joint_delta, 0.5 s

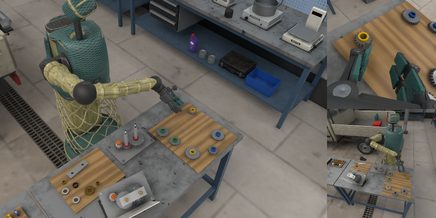R joints 111 6 70 108 -123 -52 84, 680 307 99, 55 43 -71, 61 -79 0, 49. Torso joints 573. Base. Camera 1598 -658 1455, -51 47 -72, 64 77 5

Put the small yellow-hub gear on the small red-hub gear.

R467385505348521494488500 B500500500
